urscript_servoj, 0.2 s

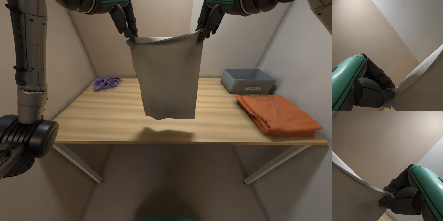R joints 92 48 -49 114 55 -71 41, 561 -108 448, 52 19 -83, 78 28 55, 0, tips 17 41 126, 22 54 127, 2 48 124, -13 47 121, -28 49 109. L joints 73 26 -23 113 38 -89 24, 564 104 450, 52 -18 -84, -79 28 -55, 0, tips 12 -39 125, 19 -52 126, 3 -51 128, -13 -47 122, -28 -49 109. Torso joints 244. Base. Head 0 34. Camera 143 0 504, 75 0 -66, 0 -100 0
servoj([1.5976, 0.8448, -0.8607, 1.9882, 0.9551, -1.2389, 0.7069]) # right
rq_move(255) # right
set_thumb([0.017, 0.041, 0.126]) # right
set_index([0.022, 0.054, 0.127]) # right
set_middle([0.002, 0.048, 0.124]) # right
set_ring([-0.013, 0.047, 0.121]) # right
set_little([-0.028, 0.049, 0.109]) # right
servoj([1.2710, 0.4524, -0.4034, 1.9741, 0.6668, -1.5495, 0.4241]) # left
rq_move(255) # left
set_thumb([0.012, -0.039, 0.125]) # left
set_index([0.019, -0.052, 0.126]) # left
set_middle([0.003, -0.051, 0.128]) # left
set_ring([-0.013, -0.047, 0.122]) # left
set_little([-0.028, -0.049, 0.109]) # left
set_torso([0.244])
set_base([0.000, 0.000, 0.0000])
set_head([0.0012, 0.6021])

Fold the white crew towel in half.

servoj([1.5984, 0.8450, -0.8602, 1.9890, 0.9555, -1.2404, 0.7078]) # right
set_thumb([0.022, 0.088, 0.097]) # right
set_index([0.018, 0.025, 0.112]) # right
set_middle([0.005, 0.038, 0.118]) # right
servoj([1.2714, 0.4525, -0.4028, 1.9749, 0.6676, -1.5503, 0.4239]) # left
set_thumb([0.017, -0.063, 0.116]) # left
set_index([0.020, -0.037, 0.120]) # left
set_middle([0.005, -0.041, 0.122]) # left
set_ring([-0.013, -0.048, 0.122]) # left
set_base([0.000, 0.000, -0.0001])
